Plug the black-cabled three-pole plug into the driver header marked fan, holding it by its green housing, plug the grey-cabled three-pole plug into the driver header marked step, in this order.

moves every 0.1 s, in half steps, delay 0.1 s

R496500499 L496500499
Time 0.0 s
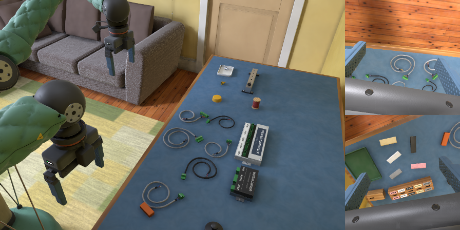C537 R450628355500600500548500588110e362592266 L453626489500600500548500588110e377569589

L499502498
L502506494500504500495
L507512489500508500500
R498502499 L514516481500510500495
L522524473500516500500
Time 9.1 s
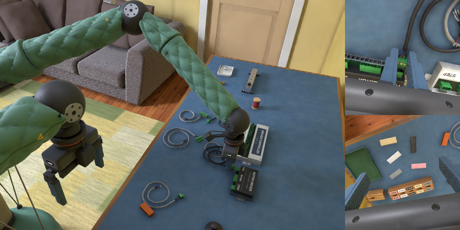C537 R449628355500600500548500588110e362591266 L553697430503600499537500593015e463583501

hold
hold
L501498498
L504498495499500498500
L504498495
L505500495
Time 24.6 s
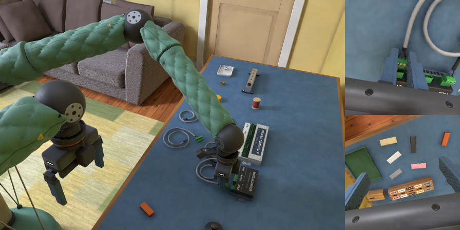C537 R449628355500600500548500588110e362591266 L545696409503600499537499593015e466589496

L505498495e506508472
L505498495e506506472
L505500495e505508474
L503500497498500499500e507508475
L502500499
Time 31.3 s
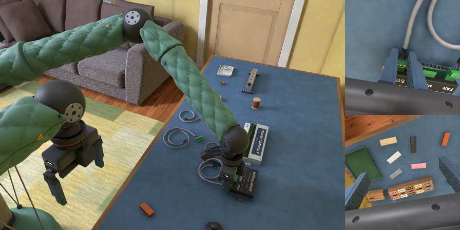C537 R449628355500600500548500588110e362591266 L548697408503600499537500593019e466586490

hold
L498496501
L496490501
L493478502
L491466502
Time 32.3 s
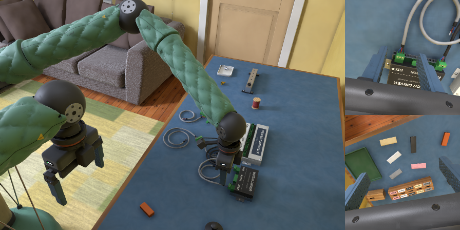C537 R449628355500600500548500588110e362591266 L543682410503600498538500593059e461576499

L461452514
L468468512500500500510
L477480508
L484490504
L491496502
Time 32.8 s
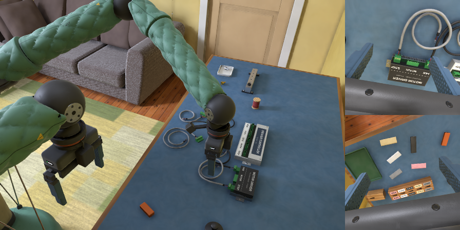C537 R449628355500600500548500588110e362592266 L536672413504600498538500593090e457571505

hold
hold
hold
hold
hold
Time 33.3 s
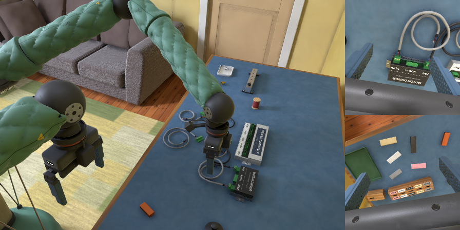C537 R449628355500600500548500588110e362591266 L535672413504600498538500593090e457571505

hold
hold
hold
hold
hold
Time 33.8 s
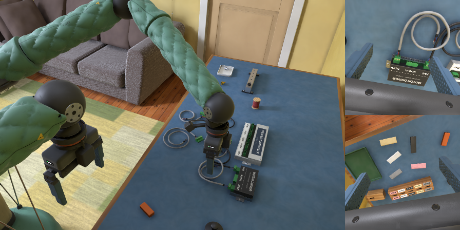C537 R449628355500600500548500588110e362591266 L535672413504600498538500593090e457571505

done
